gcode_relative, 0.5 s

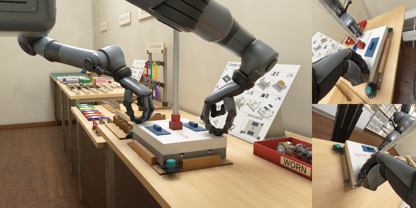R 550 -93 919, 1 0 -100, -74 68 -1, 20, tips 16 28 123, 25 65 125, 6 64 124, -13 40 60. L 384 134 919, -1 0 -100, -76 66 1, 20, tips 16 -30 123, 25 -66 124, 6 -67 124, -13 -41 60. Base. Camera 83 -846 1130, 34 92 -16, 94 -35 0

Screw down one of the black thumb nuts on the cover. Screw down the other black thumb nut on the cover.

T1 G91 G1 X-0.8 Y-0.2 Z-0.1 A0.1 B0.0 C-35.2 S5.0
T1 M100 (ring) 0.0 0.5 -0.9
T2 G91 G1 X-0.4 Y-0.6 Z-0.9 A-0.3 B-0.1 C-35.3 S5.0
T2 M100 (ring) -0.1 -1.4 -3.1
